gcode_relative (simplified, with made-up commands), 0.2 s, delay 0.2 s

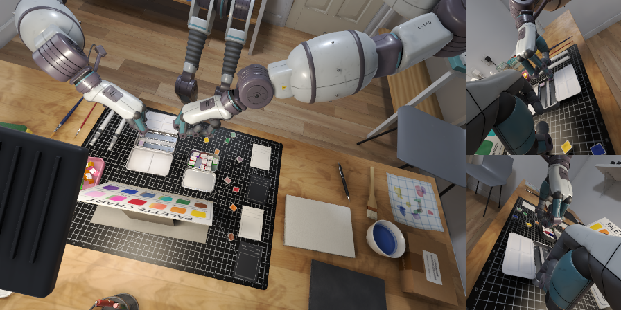R 595 -87 32, 5 20 -98, 25 95 20, 0, tips 29 55 100, 26 60 154, 8 54 93. L 583 81 56, 15 -7 -99, -35 93 -11, 6, tips 24 -40 133, 27 -77 135, 9 -54 93. Base. Camera 948 177 654, -49 5 -87, -21 96 17

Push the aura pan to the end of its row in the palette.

T1 G91 G1 X0.5 Y0.3 Z-1.3
T2 G91 G1 X1.6 Y-8.5 Z-0.2 A0.4 B-2.4 C-2.7 S6.0
